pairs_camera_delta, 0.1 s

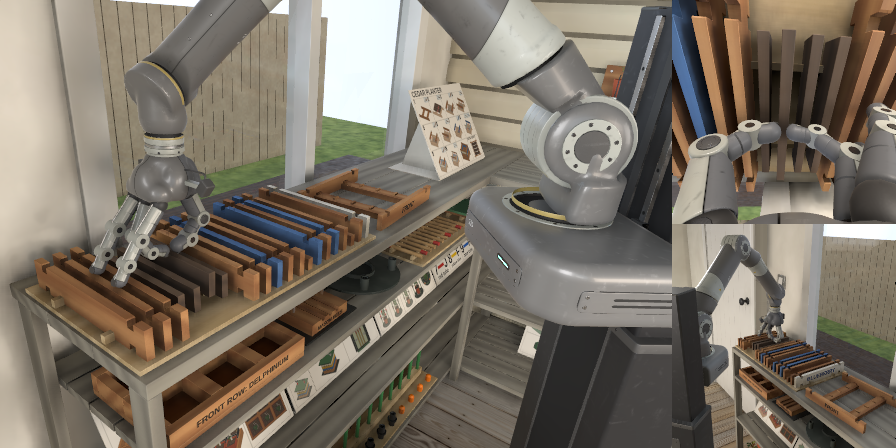R -286 49 822, -8 93 36, -58 25 -78, 6, tips 0 -16 158, 30 111 167, 0 13 160, -30 111 168. Base. Camera 448, 6 -92 -39

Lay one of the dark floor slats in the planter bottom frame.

position x=+1 y=-10 z=-4 grip=-6 thumb thumb_x=+0 thumb_y=+6 thumb_z=-3 index index_x=+0 index_y=-8 index_z=+5 middle middle_x=+0 middle_y=-9 middle_z=-5 ring ring_x=+0 ring_y=-8 ring_z=+5 | base forward=+0 left=+0 turn_left=+0.0
